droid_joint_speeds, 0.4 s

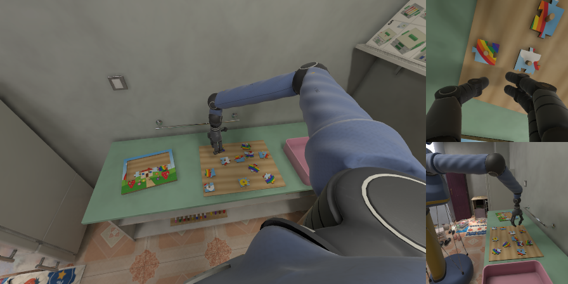R joints 84 51 -112 89 -63 -4 -46, 766 -444 77, 1 0 -100, -99 12 -1, 32, tips 0 -28 176, 15 26 178, -15 26 178. Torso joints 823. Base. Head -31 45. Camera 127 -50 900, 60 -36 -71, -51 -86 0

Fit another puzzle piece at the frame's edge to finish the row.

[0.07, 0.29, -0.13, -0.11, 0.09, 0.13, -0.93, 0.79, 0.000, 0.000, 0.000, 0.000, 0.000, 0.000, 0.000, 0.000, 0.000, 0.001, 0.000, 0.000, 0.000, 0.00, 0.00]
